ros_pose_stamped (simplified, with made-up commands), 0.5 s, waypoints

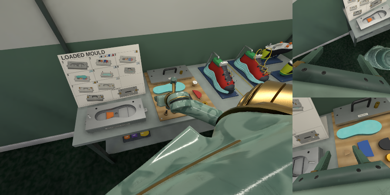R 370 -353 89, 64 -28 -71, -40 -92 0, 69. L 365 324 399, 53 -20 -83, -77 -53 -36, 110. Base. Head -37 52. Camera 109 -45 590, 49 -37 -79, -60 -80 0
right_pose: {position: {x: 0.3705, y: -0.3528, z: 0.0888}, orientation: {x: 0.905, y: -0.191, z: 0.372, w: 0.077}}
right_gripper: {position: 0.0690}
left_pose: {position: {x: 0.3647, y: 0.3238, z: 0.3987}, orientation: {x: -0.825, y: 0.482, z: -0.291, w: 0.047}}
left_gripper: {position: 0.1100}
base: {forward: 0.0000, left: 0.0000, turn_left: 0.000}
head: {pan: -0.642, tilt: 0.907}

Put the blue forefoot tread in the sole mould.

right_pose: {position: {x: 0.3351, y: -0.4364, z: 0.0688}, orientation: {x: 0.906, y: -0.186, z: 0.373, w: 0.078}}
left_pose: {position: {x: 0.3648, y: 0.3239, z: 0.3986}, orientation: {x: -0.825, y: 0.482, z: -0.291, w: 0.048}}
base: {forward: 0.0001, left: 0.0000, turn_left: 0.000}
